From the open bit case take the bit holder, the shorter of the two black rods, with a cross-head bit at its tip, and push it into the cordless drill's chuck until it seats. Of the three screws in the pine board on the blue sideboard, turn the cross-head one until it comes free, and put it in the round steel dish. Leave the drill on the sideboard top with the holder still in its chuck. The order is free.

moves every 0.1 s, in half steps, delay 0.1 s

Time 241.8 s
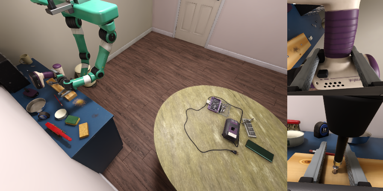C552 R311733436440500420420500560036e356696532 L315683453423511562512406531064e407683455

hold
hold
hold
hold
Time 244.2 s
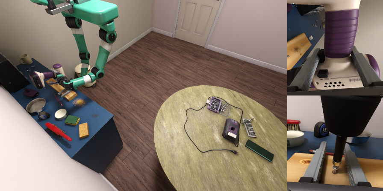C552 R311733436440500420420500560036e356696533 L316683453423511562512406532064e407684455

hold
hold
hold
hold
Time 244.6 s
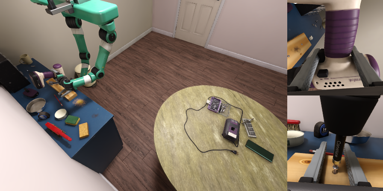C552 R311733436440500420420500560036e356696533 L316684453423512562511406531065e407684455

hold
hold
hold
hold
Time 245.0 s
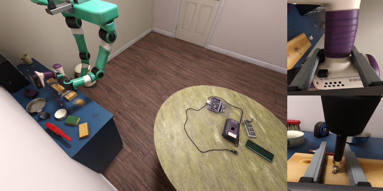C552 R311733436440500420420500560036e356696533 L316684453423512562512406532064e407684455

hold
hold
hold
hold
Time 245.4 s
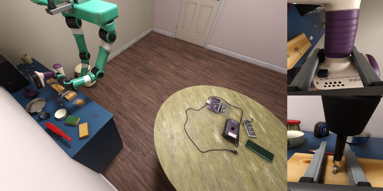C552 R311733436440500420420500560036e356696533 L316684453423512562511406532064e407684455

hold
hold
hold
hold
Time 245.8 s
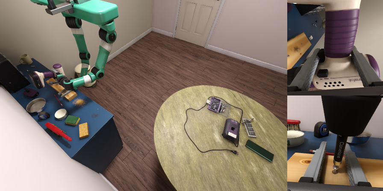C552 R311733436440500420420500560036e356696533 L316684453423511562511406531065e407684455

hold
hold
hold
hold
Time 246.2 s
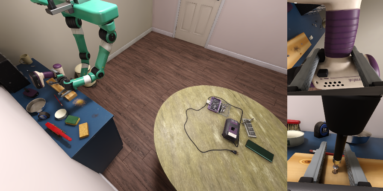C552 R311733436440500420420500560036e356696533 L316683453423512562511406532065e407683455

hold
hold
hold
hold
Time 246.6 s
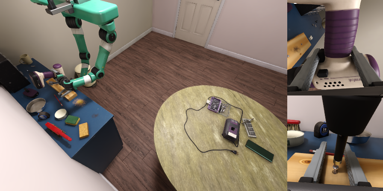C552 R311733436440500420420500560036e356696532 L316683453423512562511406532064e407684455

hold
hold
hold
hold
